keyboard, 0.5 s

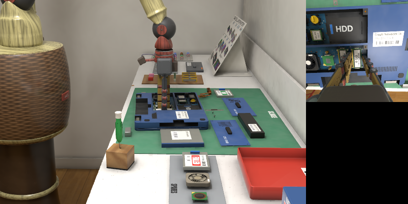R 36 472 1569, 0 100 0, 2 0 -100, 34. Base. Camera 511, 0 28 96, 100 1 0

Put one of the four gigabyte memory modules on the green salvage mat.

> f1 x14
